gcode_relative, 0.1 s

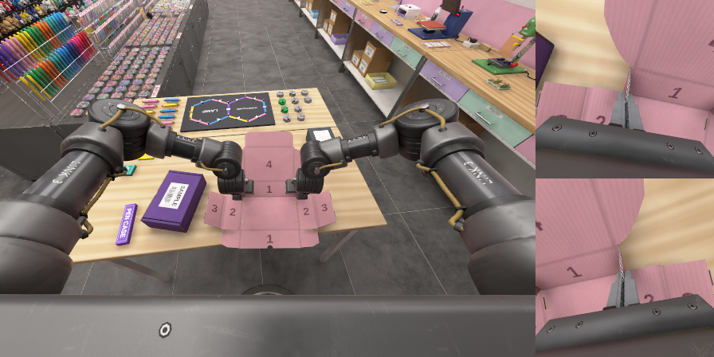R 531 -119 71, 42 0 -91, 1 -100 0, 3. L 528 106 71, 42 1 -91, 1 -100 -1, 2. Base. Head 0 54. Camera 121 0 714, 59 0 -81, 0 -100 0

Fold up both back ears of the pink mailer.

T1 G91 G1 X4.0 Y0.7 Z0.7 A0.0 B3.0 C0.0 S0.2
T2 G91 G1 X3.9 Y-0.2 Z-0.3 A0.0 B3.0 C-0.2 S0.0
